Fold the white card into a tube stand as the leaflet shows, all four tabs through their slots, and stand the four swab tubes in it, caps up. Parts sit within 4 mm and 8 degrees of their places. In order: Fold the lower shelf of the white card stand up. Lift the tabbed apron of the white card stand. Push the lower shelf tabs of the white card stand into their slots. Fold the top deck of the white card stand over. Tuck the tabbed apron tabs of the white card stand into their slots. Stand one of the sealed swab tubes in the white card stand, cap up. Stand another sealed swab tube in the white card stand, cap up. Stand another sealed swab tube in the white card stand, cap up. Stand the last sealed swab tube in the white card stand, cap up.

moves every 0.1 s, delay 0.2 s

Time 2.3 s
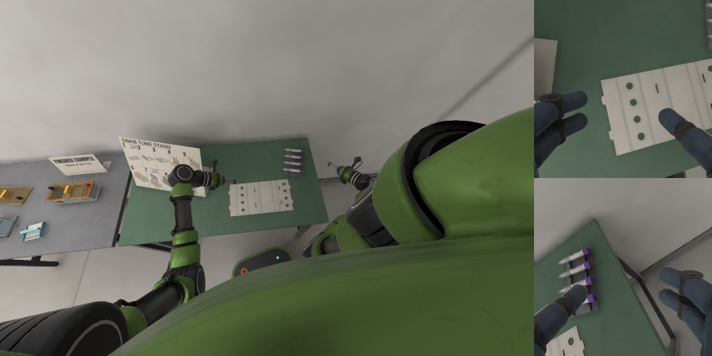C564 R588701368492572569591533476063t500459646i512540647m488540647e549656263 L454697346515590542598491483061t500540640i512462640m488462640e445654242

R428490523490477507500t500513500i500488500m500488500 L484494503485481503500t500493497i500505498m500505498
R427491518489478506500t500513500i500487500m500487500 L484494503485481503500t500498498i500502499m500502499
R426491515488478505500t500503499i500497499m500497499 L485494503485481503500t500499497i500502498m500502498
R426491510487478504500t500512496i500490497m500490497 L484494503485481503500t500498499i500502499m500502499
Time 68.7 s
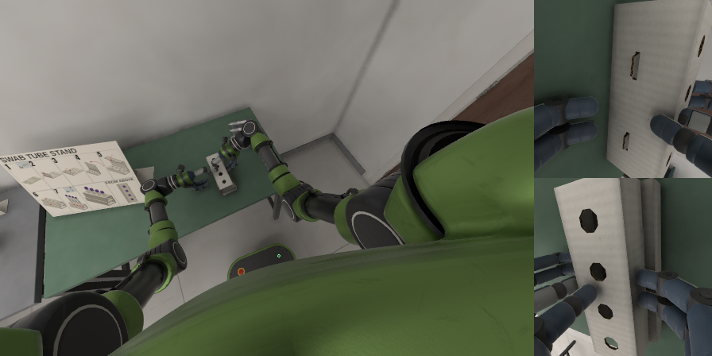C564 R453691359460589480580545540036t500467645i512520646m488520646e532647302 L437700350570562535555421528043t500532630i512471631m488471631e430649257

Lt500504501
Li500500499m500501500
R500511497t500509499i500499500m500498500 L503502500t500511505i500492504m500493504
R500508497t500508499i500501500m500501500 L501502499t500523515i500481516m500481515
R500505497t500506500i500505500m500505500 L499502498t500530516i500472517m500472516
R500502497t500503501i500507501m500506501 L498503497t500534513i500471512m500471512
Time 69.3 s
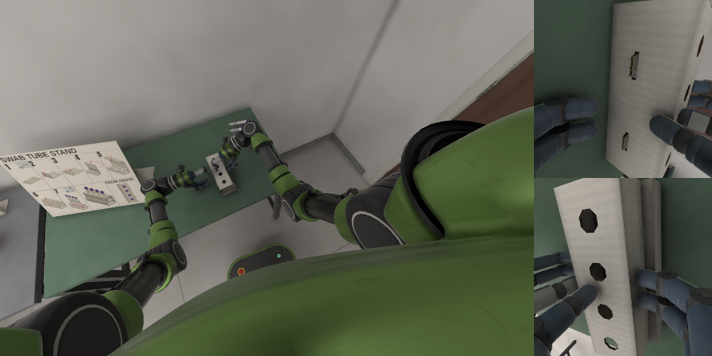C564 R453691359459589480580545540036t500467645i512520646m488520646e532647302 L437700350571561535555421528043t500531630i512471631m488471632e430649257

R500499497m500504500 L497505497t500532505i500470503m500471503
R500494498i500501500 L495504495t500530500i500467499m500467499
R504486501500500498500t500500501 L491498493t500526496i500465496m500465496
R514473507500501498500t500504499i500494499m500494499 L487483490t500514496i500463494m500463494
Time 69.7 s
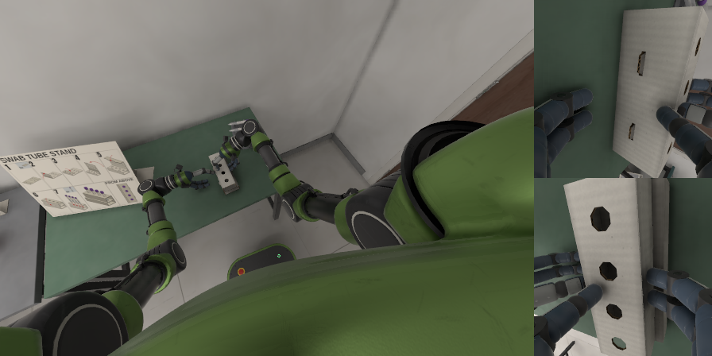C564 R454690359461590481581544540042t500472645i512531647m488531647e532647302 L435698349571561536555421527064t500544648i512463649m488463649e429649257

R526464514500505497500t500499500i500498500m500498500 L485468487500499501500t500502498i500463492m500464492
R535467518500512495500 L491455483502494501500t500491500i500469491m500470491
R540476520500519493500 L500448479505489502500t500489501i500484493
R542484521500524491500 L512448476508484503500t500491501i500512502m500512502
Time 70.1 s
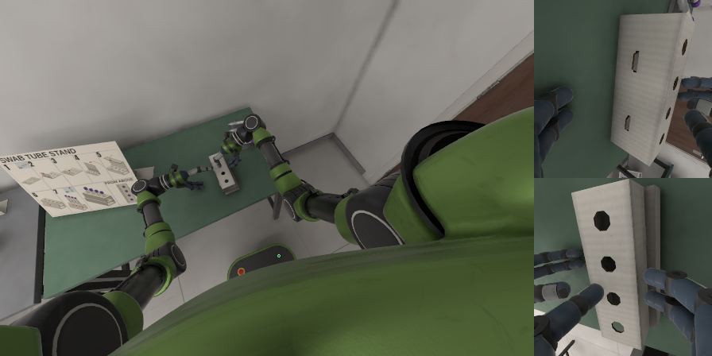C564 R457684360462591481582542540037t500473645i512528646m488528646e533647301 L432694347571561535555421528106t500568645i512444649m488444649e430650253

R542489521500526491500 L520451474510481503500i500521504m500521504
R541492521500526490500 L524455474511479503500i500521504m500521504
R539494521500526490500 L525459474511479503500
R539495522500527490500 L525462475511478503500t500499500m500505501
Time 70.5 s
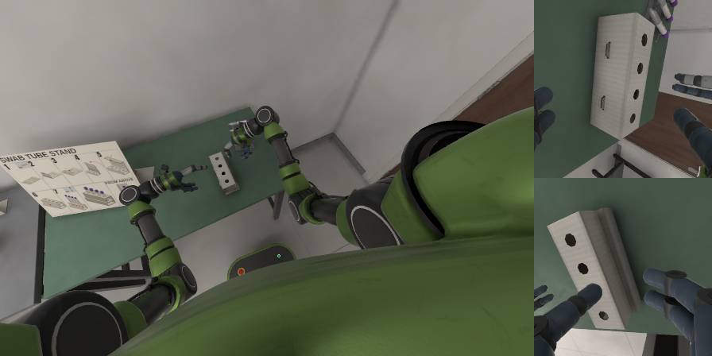C564 R472676368467594490592534518039t500471645i512527647m488528646e539649298 L433677340562561550553421531106t500557645i512434645m488434645e441655237

R539495522500527490500 L525465475511478503500
R539496522500527490500 L525468475512478503500
R539496521500526490500 L525470474512478504500
R538497521501526490500 L525471474512478504500
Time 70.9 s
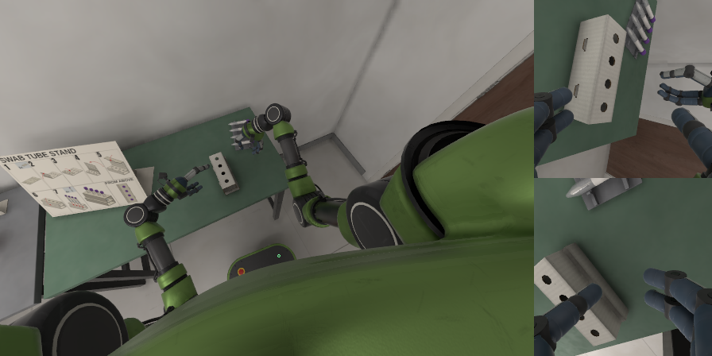C564 R483675374475597497597525492039t500471645i512527647m488528646e542650296 L440666334547557568549420534094t500556646i512445646m488445646e455655216

R538498521501526489500 L522475477510480503500
R538499522500527489500 L514483483507486502500
R538500522500527490500
R538501523500527490500
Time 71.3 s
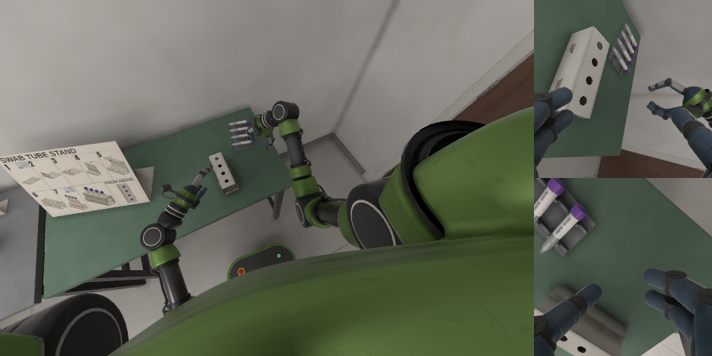C564 R498674383487599503591513460039t500471645i512527647m488528646e543650296 L448655326523548585544417535093t500556646i512445646m488446647e463649194

R538503523500526490500
R538502522500526490500
R538502522501526489500
R539501521501527489500
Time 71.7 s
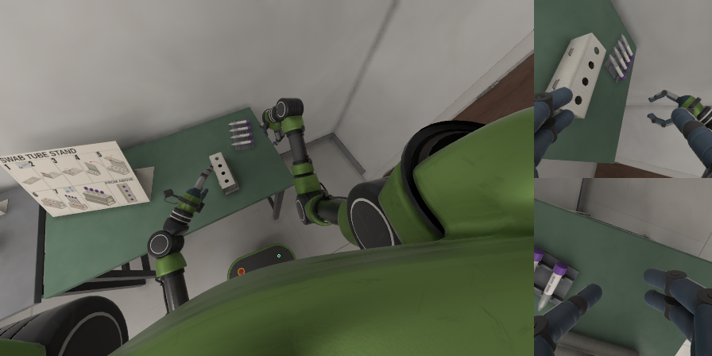C564 R511674391500600504575503434039t500471645i512527647m488528646e544650299 L450652324517545588542417535093t500556646i512445646m488446647e463647188

R535501519501524490500
R524501513501516494500
R512500507500508497500
hold
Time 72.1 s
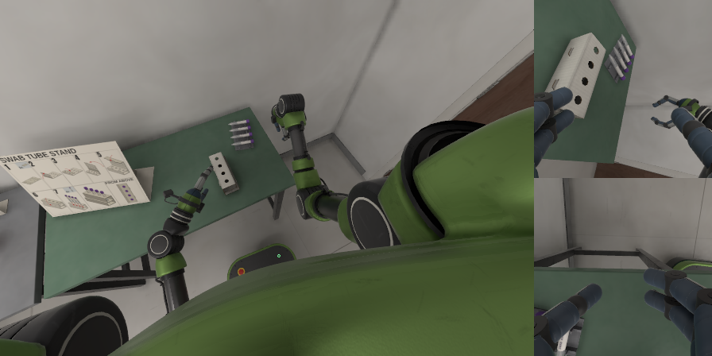C564 R522675397511599503555496417039t500471645i512527647m488528646e543648303 L450652324517545588542416535093t500556646i512445646m488446647e463647188

hold
hold
hold
B504505503
B513515509
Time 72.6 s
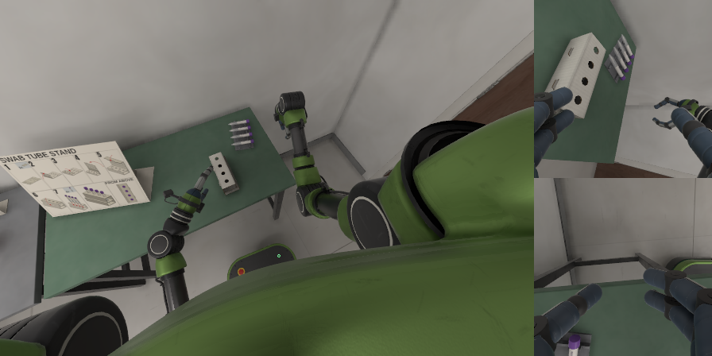C564 R527675400515599501546494411039t500471645i512527647m488528646e543647304 L450652324517545588542416535093t500556646i512445646m488446647e463647188

B522528516
B529536521
B531539523
R497500500500500499500 B528534520
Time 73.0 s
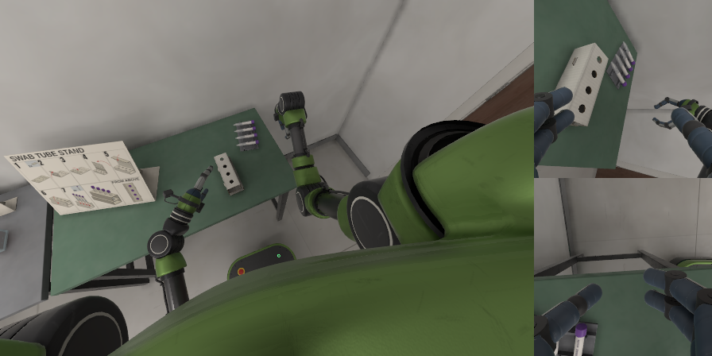C563 R525675401514599502546495411039t500471645i512527647m488528646e537647306 L448652324516545588543417535093t500556646i512445646m488446647e458647189

B519524514
B508510507
hold
hold
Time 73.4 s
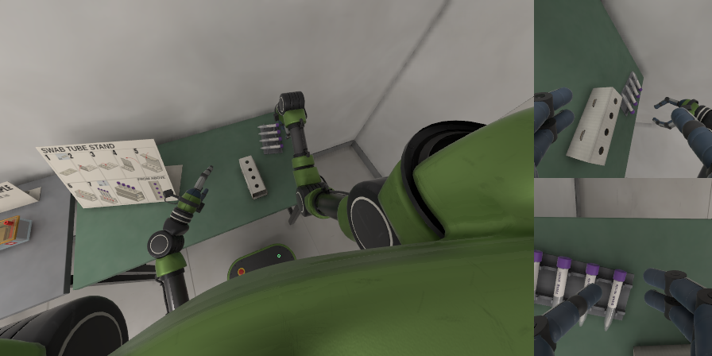C564 R528675399516599501546493411039t500471645i512527647m488528646e547647303 L451653323517545587542416535093t500556646i512445646m488446647e467646186

hold
hold
hold
hold
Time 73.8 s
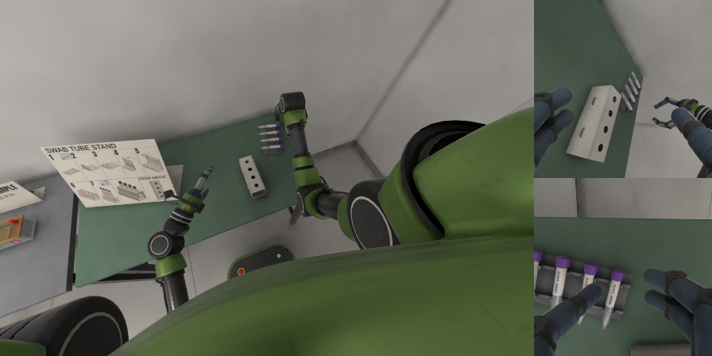C564 R526675400515599502546495411039t500471645i512527647m488528646e542648304 L450652323517545588543417535093t500556646i512445646m488446647e462647188

hold
hold
hold
hold
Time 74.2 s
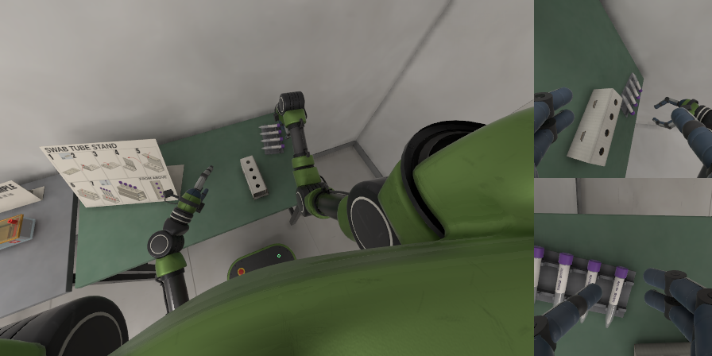C564 R527675400516599501546494411039t500471645i512527647m488528646e544647304 L450653323517545587542416535093t500556646i512445646m488446647e464647187

hold
hold
R499515499t500504500i500496500m500496500
R498530499500501500500t500503499i500497499m500497499
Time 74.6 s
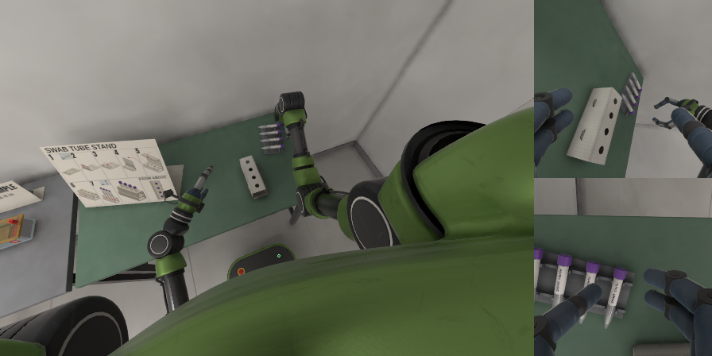C564 R526675400516599502546494411039t500471645i512527647m488528646e543647304 L450653324517545588542416535093t500556646i512445646m488446647e463647188

R497542498t500512497i500491498m500491498
R497544499501501500500t500502500i500498500m500498500
R497539499t500509498i500493499m500493499
R499532499t500497502i500502501m500502501
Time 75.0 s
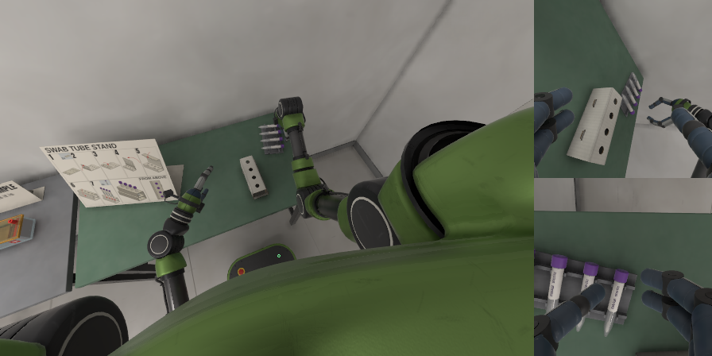C564 R526683400516599501545494411031t500476644i512524646m488524646e543648302 L450652324517545588542416535093t500556646i512445646m488446647e463647188

R500520498
R500510498i500503501m500503501
R500503499
hold
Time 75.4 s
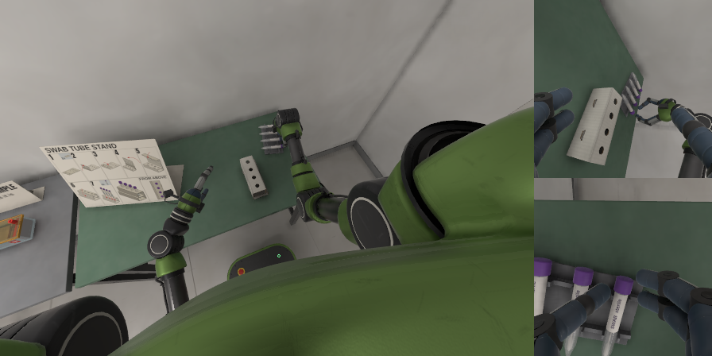C564 R525695400516599502545494411026t500478645i512522646m488522646e544649300 L450653324517545588542416535093t500556646i512445646m488446647e463647188

hold
hold
hold
R500506499
R500513498
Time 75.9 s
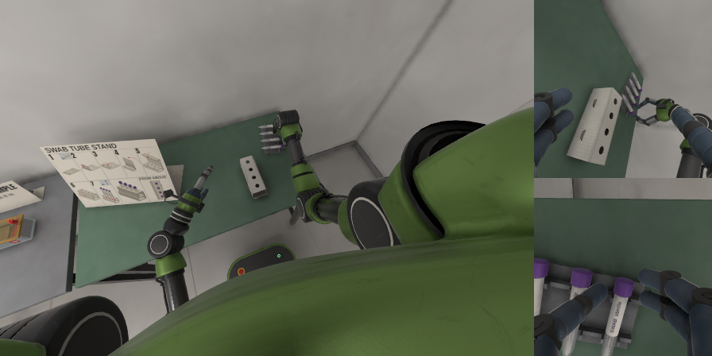C564 R525696400516599502545495411029t500476646i512523647m488523646e544649300 L450653324517545588542416535093t500556646i512445646m488446647e463647188

R500516498
R500513499
R500508499
hold
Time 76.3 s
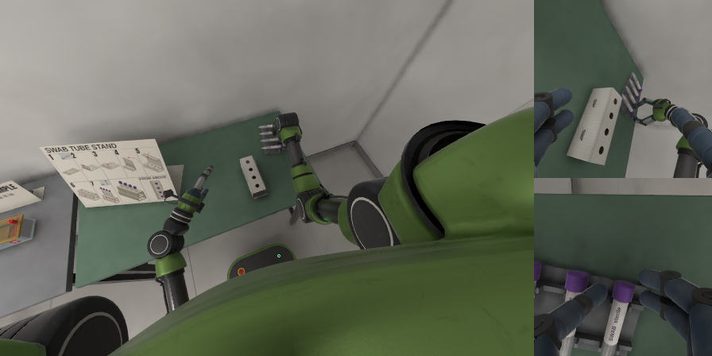C564 R525699400516599502545494411029t500476646i512523647m488523646e544649299 L450653324517545588542416535093t500556646i512445646m488446647e463647188

hold
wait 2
R500500499t500505500i500495500m500496500
R500501500
Rt500505500i500495500m500496500
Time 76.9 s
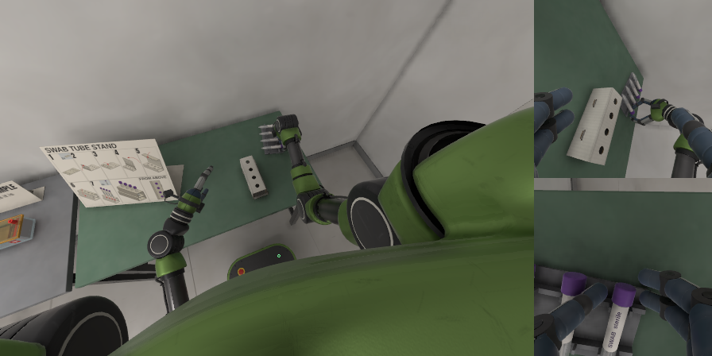C564 R525701400516599502545495411029t500476646i512523647m488523646e544650299 L450653324517545588542416535093t500556646i512445646m488446647e463647188

R501497500t500505500i500495500m500496500
R501492499i500496500m500496500
R500485499500500498500t500501500i500499500m500500501
R497476498501500489500t500504498i500497499m500497499
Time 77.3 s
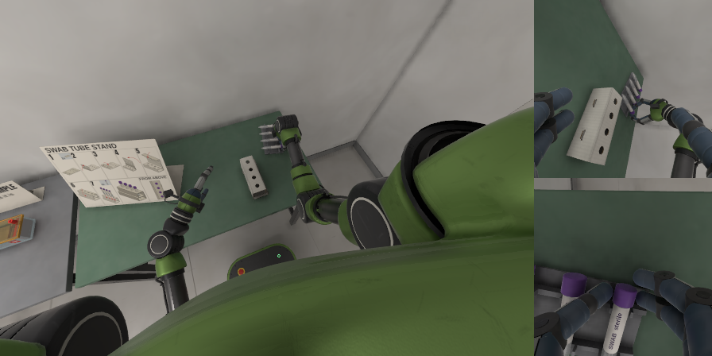C564 R525702400516599502545495411020t500481646i512518647m488519646e544649299 L450653324517545588542416535093t500556646i512445646m488446647e463647188

R494467498503499479500t500508497i500495498m500494498
R489463495508495474500t500509496i500494497m500492497
R486462491512490475500t500508497i500495498
R484466486516483481500t500506498m500491497
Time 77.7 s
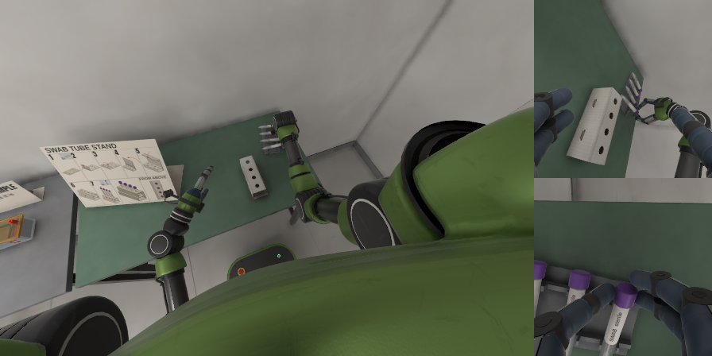C564 R525695400525597503545491411013t500485645i512514646m488518647e542649300 L450653324517545588542416535093t500556646i512445646m488446647e463647188

R484469483518478486500
R484472481519475490500
R483473481520473492500
R483474482520473492500
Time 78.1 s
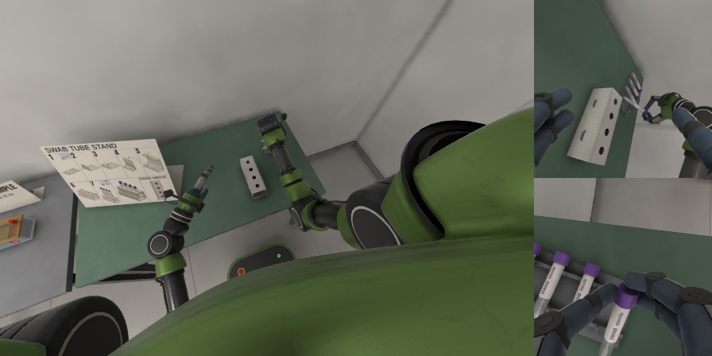C564 R521683397545586524556493418009t500487644i512509644m488518647e540651292 L450653323517545588542416535093t500556646i512445646m488446647e463647188

R483475482520473492500t500504499i500500501m500491497
R483475482520473492500i500501501
R483475482520472492500
R484475482520472492500t500504499m500493498
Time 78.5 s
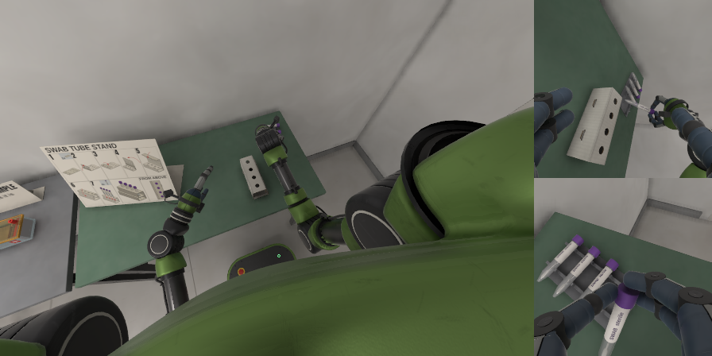C564 R515674392540573555579503438009t500487644i512509644m488518647e546655277 L450653324517545588542416535093t500556646i512445646m488446647e463647188

R484475482520472492500t500503499i500501500m500494498
R483477482520473492500
R483479482520473492500t500502500i500502501m500495499
R482482481520473492500
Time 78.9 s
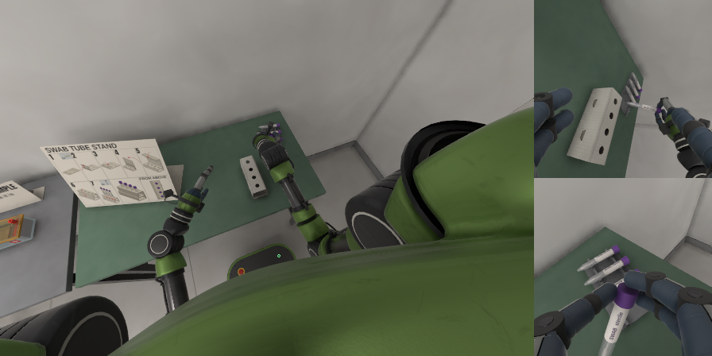C564 R508666387524554580594506468010t500486645i512510645m488518647e553656264 L450653324517545588542416535093t500556646i512445646m488446647e463647188

R481483481520473492500m500494498
R480486480520473492500m500495498
R479488480521472492500t500502499i500501500m500496499
R478491479521472492500t500501499
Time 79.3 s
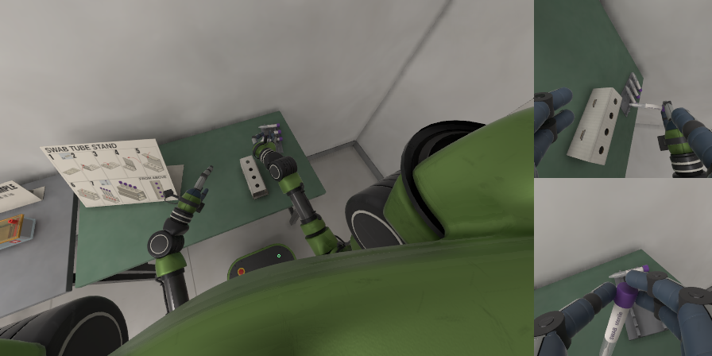C564 R502659381501534594600501499012t500486646i512511645m488518647e558655253 L450653324517545588542416535093t500556646i512445646m488446647e463647188

R476492479521472493500i500502500m500497499
R475493479521472493500t500501500i500502501m500497499
R475494479521472493500t500503500i500500501m500496499
R475494479521472492500t500505499i500498500m500495499
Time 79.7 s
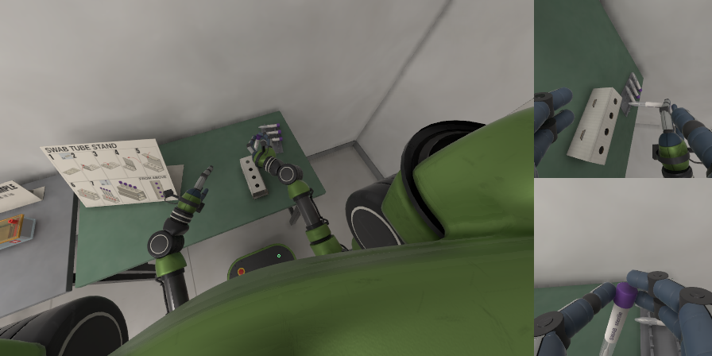C564 R494656375473513595595488528013t500485645i512512646m488518647e560654248 L450653324517545588542416535093t500556646i512445646m488446647e463647188

R476496479520473493500
R482504484515479494500t500503499
R488513489510486496500t500502499i500501500m500496499
R494513494505492498500t500501499
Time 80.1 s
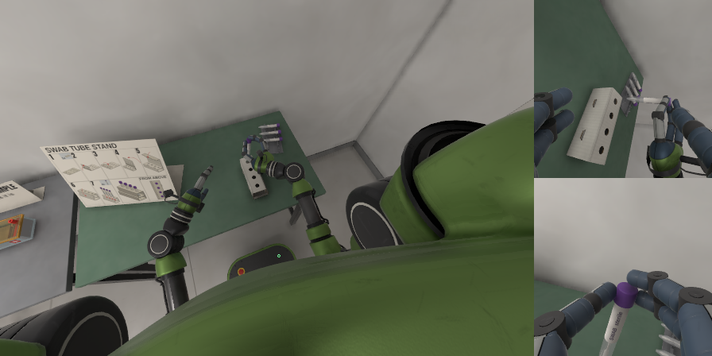C564 R485654368445496583581471552012t500486646i512512646m488518647e558654249 L450653324517545588542416535093t500556646i512445646m488446647e463647188

R497508497
Rt500501500
Ri500501500m500497499
hold
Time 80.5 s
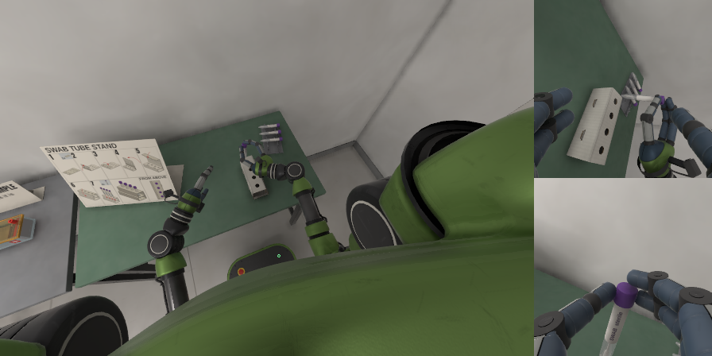C564 R482657365435491575573464558012t500485645i512512646m488518647e556654251 L450653324517545588542416535093t500556646i512445646m488446647e463647188

hold
R500499499495500496500
R501498499490500493500
R501501499489500492500
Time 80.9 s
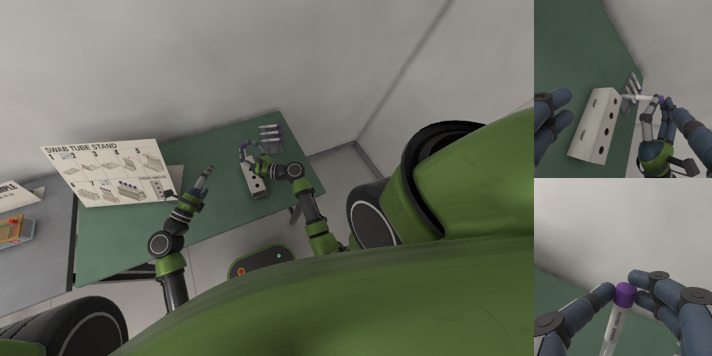C564 R481657365434491575572464559013t500485646i512513646m488517647e556654251 L450653324517545588542416535093t500556646i512445646m488446647e463647188

R501506500491500494500
R501513500
R500518500
R500525499
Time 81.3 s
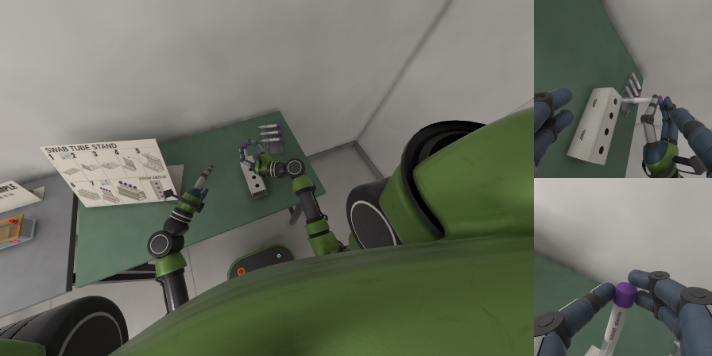C564 R482658365434503575570465563013t500485646i512513646m488517647e556655252 L450653324517545588542416535093t500556646i512445646m488446647e463647188

R500531499
R500535499
R501536499
R501531499
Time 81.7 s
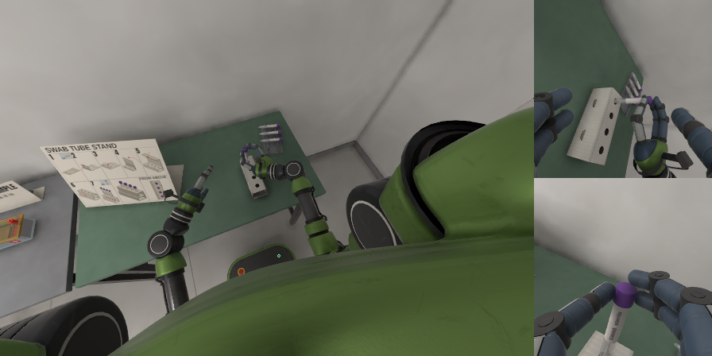C564 R482664365434505575569465563013t500485646i512513646m488517647e556655252 L450653324517545588542416535093t500556646i512445646m488446647e463647188

R501524499
R500514499
hold
hold
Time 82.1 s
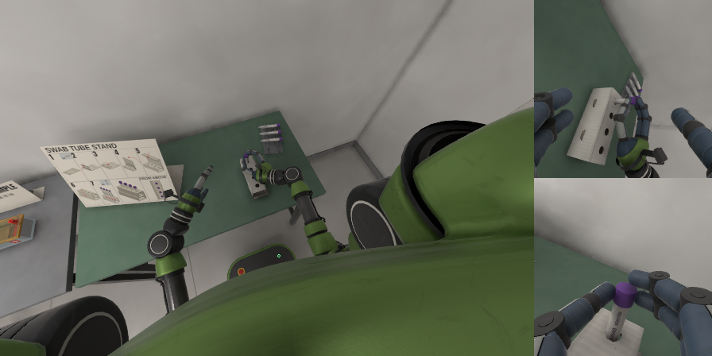C564 R482677365434505575569465563013t500485646i512513646m488517647e556655253 L450653324517545588542416535093t500556646i512445646m488446647e463647188

hold
hold
R501498500t500501500m500499500
R501497500t500501500m500499500
R501495499t500498500i500502500m500502500
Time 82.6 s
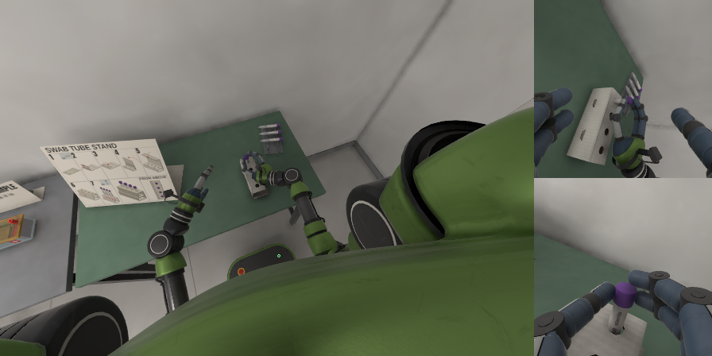C564 R482678365434505575569465563013t500485646i512513646m488517647e556655253 L450653324517545588542416535093t500556646i512445646m488446647e463647188

R503492496t500497500i500503500m500503500
R509484491499502501500t500495500i500505500m500504500
R517476489497504501500t500492499i500507500m500507499
R521474498491511504500i500506500m500503499
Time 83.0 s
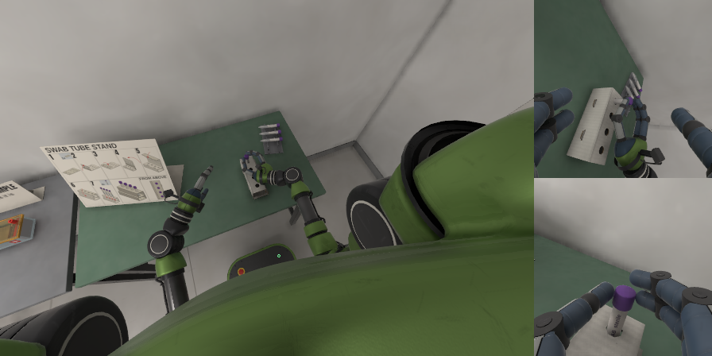C564 R482677364434506575569465563018t500482646i512515646m488520647e556655252 L450653324517545588542416535093t500556646i512445646m488446647e463647188

R523477511486517506500t500496499i500505500
R522480522482522508500t500499500
R522483528480524508500
R522484530479525508500
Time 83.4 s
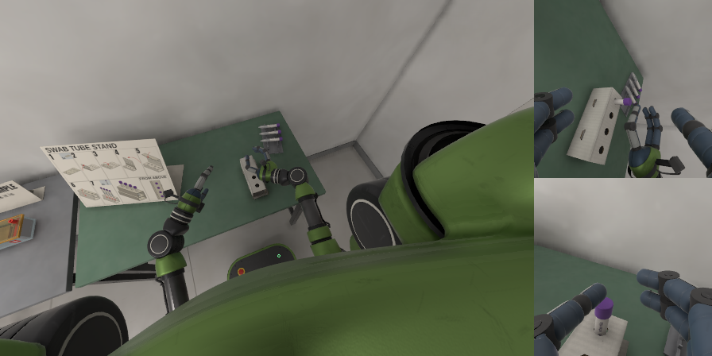C564 R489669365444512582578475557030t500476645i512522646m488523646e557654247 L450652324517545588542416535093t500556646i512445646m488446647e463647188

R521484530479526509500
R521486529479526509500
R520489529479526509500
R520493528479525509500
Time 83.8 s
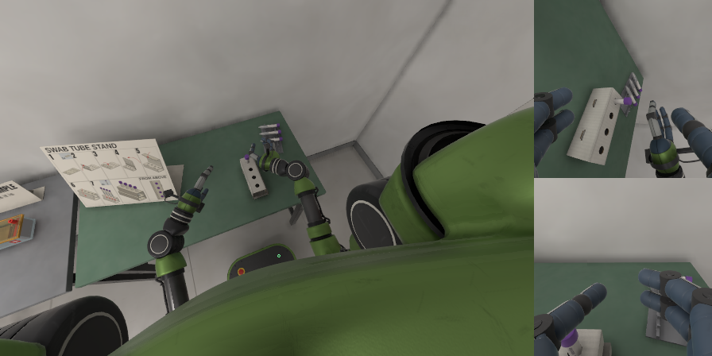C564 R496665374464526589592492539030t500476646i512523646m488523646e557654249 L450653324517545588542416535093t500556646i512445646m488446647e463647188

R519497527479525509500
R518502526479525509500
R518507525479526508500
R517512524479526508500
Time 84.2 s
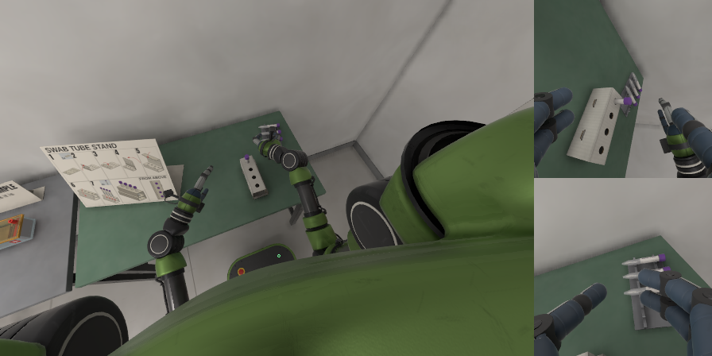C564 R503663384486545588599508512030t500476646i512523646m488523646e555655256 L450653324517545588542416535093t500556646i512445646m488446647e463647188

R516516523478526508500
R515519522478525509500
R515521522479526509500
R515522522479526508500
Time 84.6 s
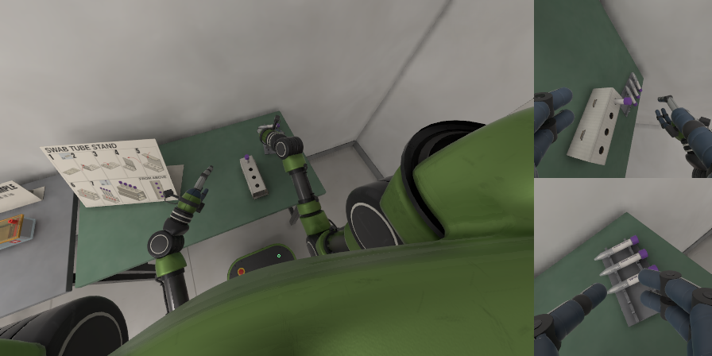C564 R510668393507568573596516476030t500476646i512523646m488523646e551656268 L450653324517545588542416535093t500556646i512445646m488446647e463647188

R515523522479525508500
R515523522479525508500
R515523522479525509500
R516523522479525509500
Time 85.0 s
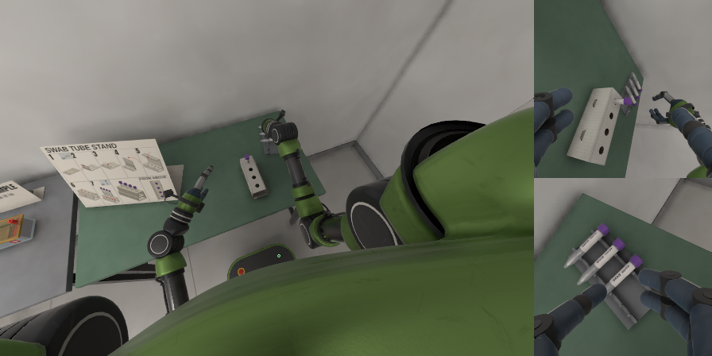C564 R514675399517582554585516450030t500476646i512523646m488523646e547654281 L450653324517545588542416535093t500556646i512445646m488446647e463647188

R516522522479525508500
R516523522479525508500
R515524521480524508500
R512527516484519506500
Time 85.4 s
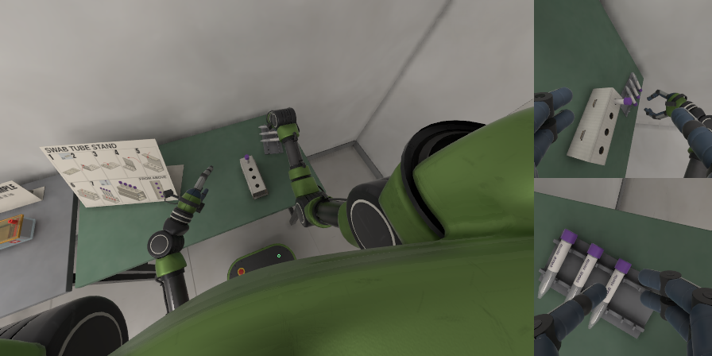C564 R520684407520595523563506422030t500476646i512523646m488523646e543650296 L450653324517545588542416535093t500556646i512445646m488446647e463647188

R508528510490512504500
R504521503
hold
hold
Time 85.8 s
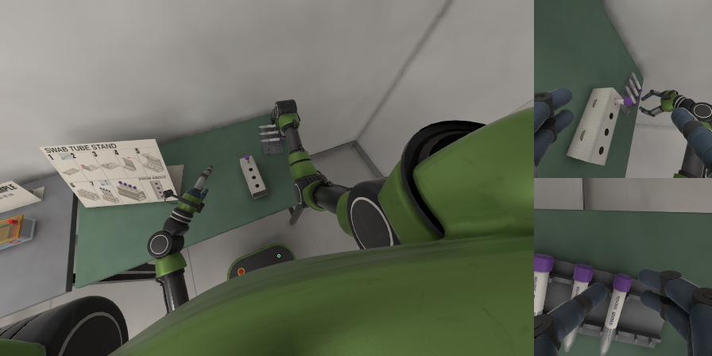C564 R524694411516599502546495411030t500476646i512523646m488523646e542644310 L450653323517545588542416535093t500556646i512445646m488446647e463647187

hold
hold
R500500500
hold
hold
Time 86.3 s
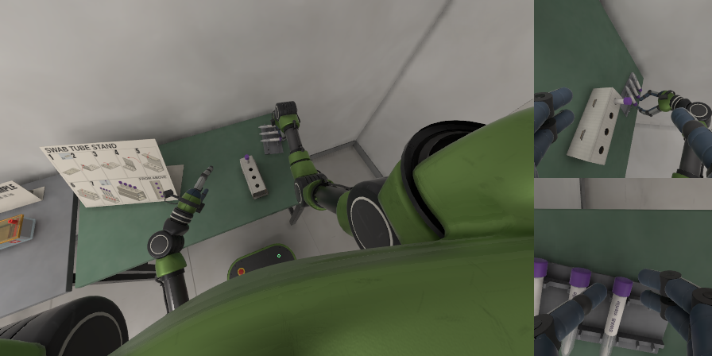C564 R524695412516599502545495411030t500476646i512523646m488523646e542644311 L450653323517545588542416535093t500556646i512445646m488446647e463647188

R500506499
R500512499
R500516499
R500513499
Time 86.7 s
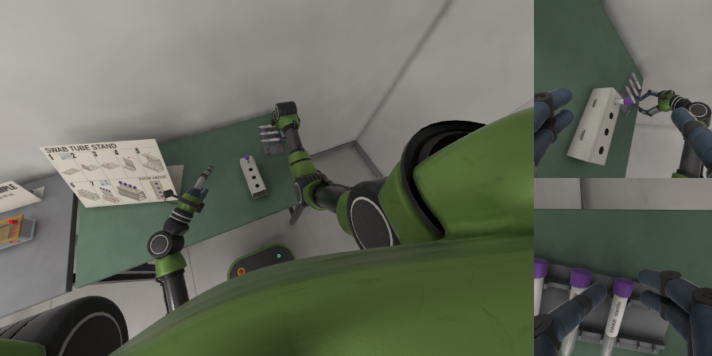C564 R524696412516599502545495411030t500476646i512523646m488523646e542644311 L450653323517545588542416535093t500556646i512445646m488446647e463647188

R500508499
hold
R500501499
hold
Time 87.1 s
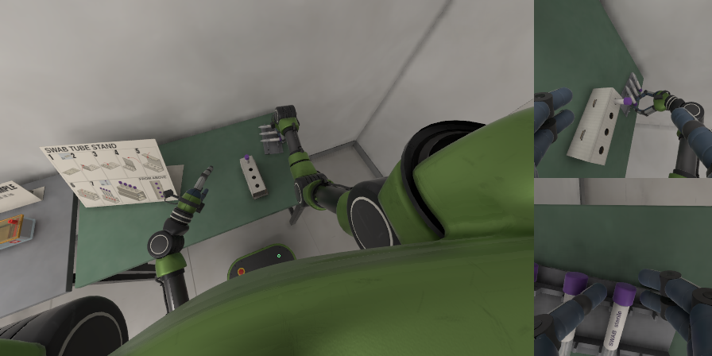C564 R524701412516599502545495411030t500476646i512523646m488523646e542644311 L450653323517545588542416535093t500556646i512445646m488446647e463647188

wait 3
R500500499t500504500i500497500m500496500
R500501499t500505500i500496500
R500500499t500505500m500496500
R500497499t500505500i500496500m500496500
